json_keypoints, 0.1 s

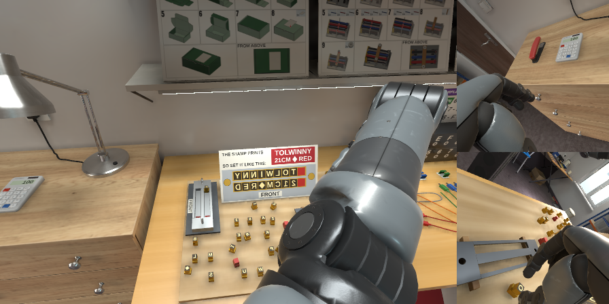R 136 -680 959, 20 7 -98, 11 99 9, 7, tips 17 30 123, 25 63 125, 6 44 75, -13 41 67. L 569 209 1183, 0 0 -100, -100 0 0, 96, tips 17 13 122, 29 -106 123, 6 -107 125, -18 -107 121. Base. Head -51 38. Camera 104 -67 1493, 50 -62 -61, -78 -63 0
{"right": {"points": [112.2, -688.4, 1076.3, 134.8, -693.6, 957.8, 137.8, -667.1, 960.3], "thumb": [16.6, 30.0, 123.1], "index": [24.9, 62.7, 124.7], "middle": [5.6, 43.8, 75.0], "ring": [-13.1, 40.5, 66.8]}, "left": {"points": [568.7, 208.8, 1302.8, 510.7, 208.8, 1182.8, 626.7, 208.6, 1182.8], "thumb": [16.9, 12.6, 122.0], "index": [29.1, -106.0, 123.5], "middle": [5.6, -106.9, 124.6], "ring": [-18.0, -107.0, 121.0]}, "base": [0.0, 0.0, 0.000], "head": [-0.888, 0.656]}

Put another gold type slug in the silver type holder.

{"right": {"points": [112.7, -718.3, 1054.6, 136.6, -728.6, 936.6, 144.4, -702.6, 939.1], "thumb": [16.5, 29.8, 123.1], "index": [24.8, 62.8, 124.7], "middle": [5.6, 43.8, 74.4], "ring": [-13.2, 40.5, 67.0]}, "left": {"points": [569.5, 208.0, 1302.5, 511.4, 208.1, 1182.6, 627.4, 208.0, 1182.5]}, "head": [-0.886, 0.656]}
